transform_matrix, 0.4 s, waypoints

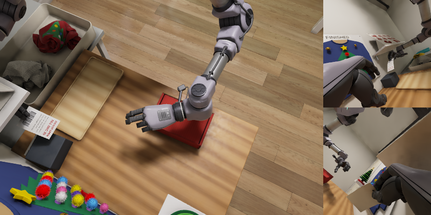R 465 -188 189, 34 82 -46, 7 47 88, 0, tips 15 40 124, 21 52 124, 5 51 125, -12 43 56, -28 40 51. L 380 182 161, 22 -68 -70, -41 59 -70, 51, tips 15 -14 124, 24 -80 125, 5 -80 125, -11 -40 66, -27 -38 59. Base. Camera 565 343 890, -32 -12 -94, -25 97 -3
right matrix: -0.936 0.067 0.344 0.465 0.334 0.468 0.818 -0.188 -0.106 0.881 -0.460 0.189; gripper: 0.000; thumb: 0.015 0.040 0.124; index: 0.021 0.052 0.124; middle: 0.005 0.051 0.125; ring: -0.012 0.043 0.056; little: -0.028 0.040 0.051
left matrix: -0.885 -0.410 0.218 0.380 -0.440 0.588 -0.679 0.182 0.150 -0.697 -0.701 0.161; gripper: 0.051; thumb: 0.015 -0.014 0.124; index: 0.024 -0.080 0.125; middle: 0.005 -0.080 0.125; ring: -0.011 -0.040 0.066; little: -0.027 -0.038 0.059
base: 0.000 0.000 0.000

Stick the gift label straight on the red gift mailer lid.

right matrix: -0.937 0.070 0.343 0.465 0.335 0.465 0.819 -0.187 -0.103 0.882 -0.459 0.189; thumb: 0.015 0.045 0.122; index: 0.021 0.048 0.122; middle: 0.005 0.048 0.123; little: -0.027 0.040 0.051
left matrix: -0.885 -0.410 0.219 0.380 -0.440 0.589 -0.678 0.182 0.149 -0.697 -0.702 0.162; index: 0.023 -0.081 0.125
base: -0.022 0.055 -0.070
